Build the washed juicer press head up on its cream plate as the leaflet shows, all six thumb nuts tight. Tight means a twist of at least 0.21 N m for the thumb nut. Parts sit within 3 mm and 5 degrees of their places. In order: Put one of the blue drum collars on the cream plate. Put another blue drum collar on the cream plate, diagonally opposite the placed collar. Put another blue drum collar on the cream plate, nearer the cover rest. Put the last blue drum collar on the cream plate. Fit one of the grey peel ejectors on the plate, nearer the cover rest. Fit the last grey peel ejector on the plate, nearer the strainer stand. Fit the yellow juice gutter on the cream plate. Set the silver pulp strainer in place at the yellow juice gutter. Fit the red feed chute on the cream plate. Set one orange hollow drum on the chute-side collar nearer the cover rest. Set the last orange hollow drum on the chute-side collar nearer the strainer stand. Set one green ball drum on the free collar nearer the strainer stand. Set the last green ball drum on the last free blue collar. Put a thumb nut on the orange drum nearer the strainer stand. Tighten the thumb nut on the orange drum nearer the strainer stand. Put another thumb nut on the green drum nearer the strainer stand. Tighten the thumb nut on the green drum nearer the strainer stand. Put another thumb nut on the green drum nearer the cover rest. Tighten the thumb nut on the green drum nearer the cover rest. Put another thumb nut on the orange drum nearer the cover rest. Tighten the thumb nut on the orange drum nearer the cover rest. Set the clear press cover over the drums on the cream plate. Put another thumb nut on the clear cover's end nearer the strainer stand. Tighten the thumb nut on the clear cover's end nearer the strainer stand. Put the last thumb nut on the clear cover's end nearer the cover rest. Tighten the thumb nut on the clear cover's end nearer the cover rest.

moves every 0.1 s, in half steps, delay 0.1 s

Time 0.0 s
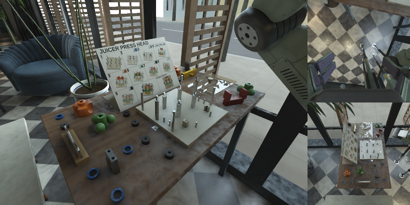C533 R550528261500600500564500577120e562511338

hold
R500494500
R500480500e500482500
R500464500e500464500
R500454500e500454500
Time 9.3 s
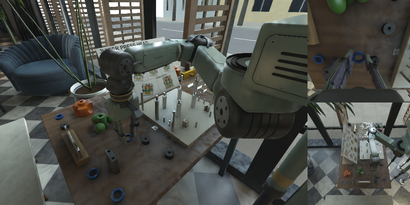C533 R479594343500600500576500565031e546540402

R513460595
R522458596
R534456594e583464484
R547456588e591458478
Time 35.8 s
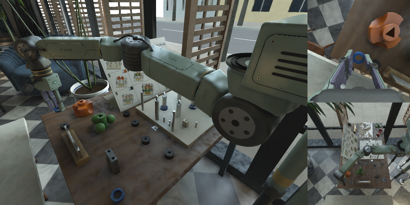C533 R400592383500600501595500467031e488536375

R597458506
R602464506
R604468507
R607470508
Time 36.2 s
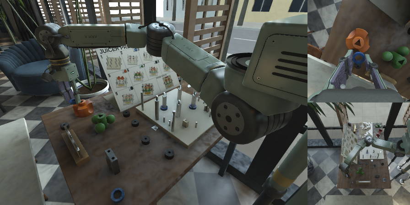C533 R420583384499600501595501468031e508528388

R604474507
R606476511
R607478513
R605480513
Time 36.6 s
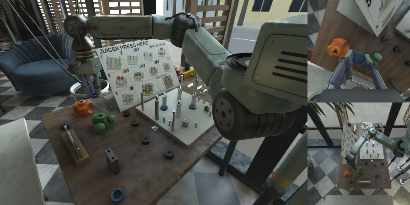C533 R443577386499600501595501467031e530522395

R608480514
R607482517
R605484518
R604486521
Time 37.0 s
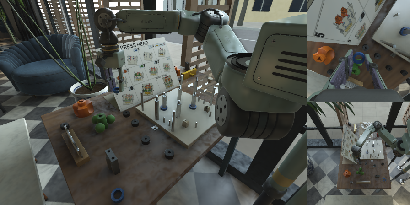C533 R466573389499600501595501467031e553520397

R606488524
R604488525
R607490526
R603492528e597508467
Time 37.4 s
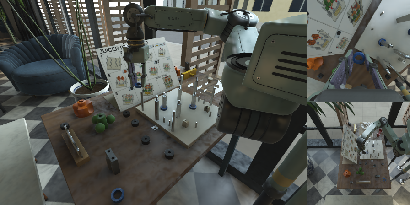C533 R489570394499600500595501467031e576520394

R602496530e591510463
R597498528
R592500528
R582502526
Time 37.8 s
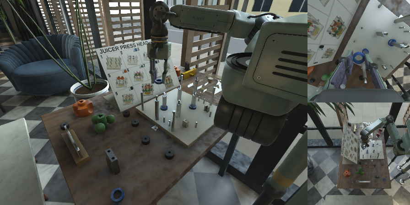C533 R510569400499600500595501467031e596523386

R573504526
R565510523
R559514519
R549518515e533496467
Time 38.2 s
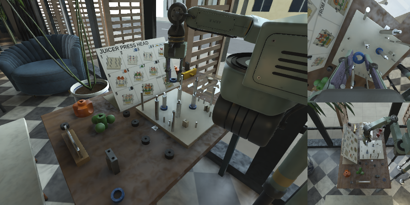C533 R526571406500600500595500468031e609528378

R539522513e526480466
R523526507e515490480
R511528504e508508494
R503526501e503512501
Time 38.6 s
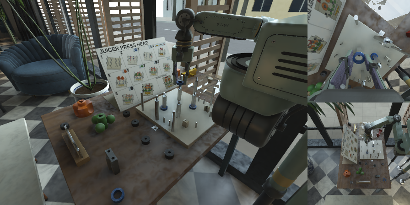C533 R533576408500600500595500468031e615527372

R500518500e502504499
R500510500e502502499
R500504500
R500504500
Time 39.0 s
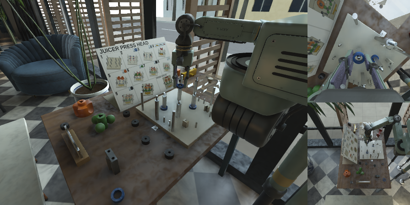C533 R533579408500600500595500468031e615528372

hold
hold
hold
R500504500
R500508500
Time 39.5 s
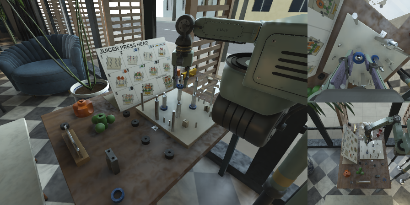C533 R533580408500600500595500468031e616529372

R500510500
R499510498
R500510500
R500508500
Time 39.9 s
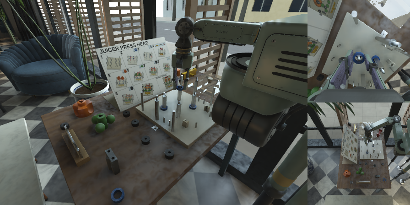C533 R533582408500600500595500468031e616530372

R500504500
R500502500
hold
hold
R500508500
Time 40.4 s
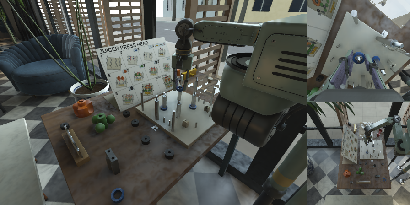C533 R533583408500600500595500467031e616530372

R500518500
R500534500
R500544500
R500548500
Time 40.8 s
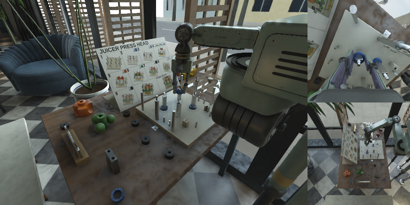C533 R533588408500600500595500467031e616532373

R500544500
R500534500
R500526500
R500514500
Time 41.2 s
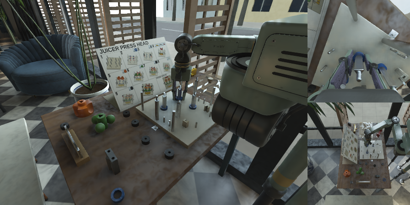C533 R533597408500600500595500467031e617537373

R500506500
R502504499
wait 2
R500504500500500500517
hold
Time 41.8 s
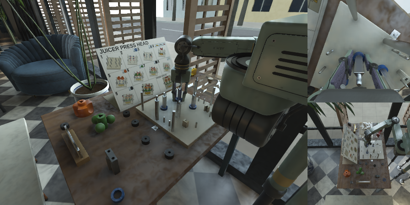C533 R533598408500600500595500467031e617538373

hold
hold
hold
hold
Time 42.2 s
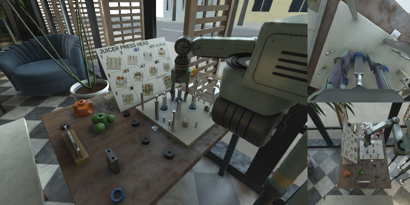C533 R533599408500600500595500468048e617538373

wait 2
R500488500
R499472498500500500508
R499446498
R495426494
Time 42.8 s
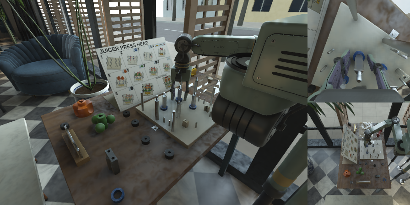C533 R533596408500600500595500468048e617536373

R481414482
R465414468
R452426452
R441442439
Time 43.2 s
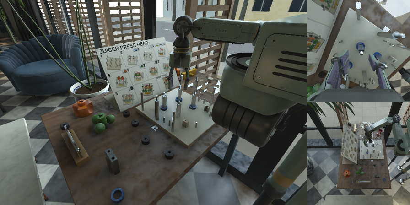C533 R529578404500600501595500467056e614527373

R435456431
R433466425
R431478422
R433486421e439490539
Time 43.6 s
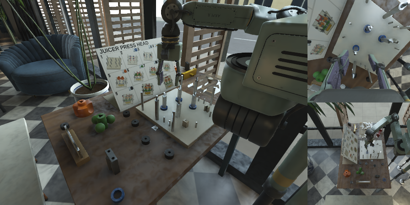C533 R515567389500600501595500468056e604518378

R436494417e432494540
R438500412e424498541
R441504410e420502541
R445508409e411508541
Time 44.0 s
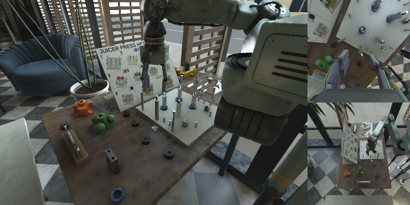C533 R501566371500600501595500467056e590515386

R450512406e407508536
R454516404e400508531
R460518404e398506523
R465522404e392510519
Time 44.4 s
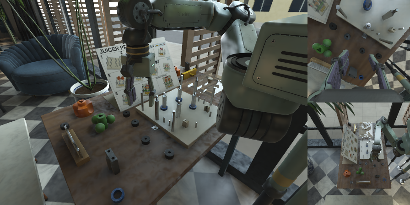C533 R490568351500600501595500467056e569516394

R468524400e386510510
R471528403e384514502
R476530403e382514492
R476534401e374520485
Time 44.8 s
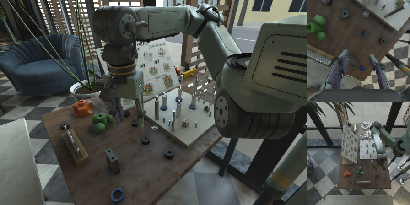C533 R483573330500600501595500467056e544517396

R480538404e376522475
R482544409e389508465
R487546418e409498460
R489548433
